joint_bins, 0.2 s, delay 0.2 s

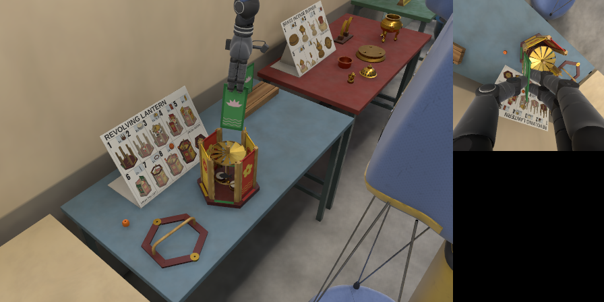R joints 107 26 -105 113 -70 9 57, 682 4 401, 3 13 -99, -51 85 9, 0, tips 0 -12 176, 15 9 177, -15 9 178. Torso joints 836. Base. Camera -2 899 1078, 48 -59 -65, -78 -63 0

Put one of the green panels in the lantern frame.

127 128 128 127 128 127 128 0 128 128 128 128 128 128 128 128 128 128 128 128 128
